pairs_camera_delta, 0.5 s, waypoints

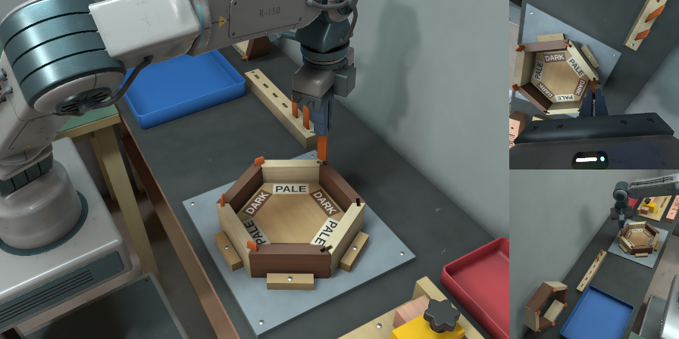R 110 -71 820, 7 74 67, 55 -59 59, 4. Camera 654, -7 -73 -68

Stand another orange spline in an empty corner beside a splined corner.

position x=+2 y=+11 z=+10 rotation rx=+0.5 ry=+0.0 rz=+0.0 grip=-4
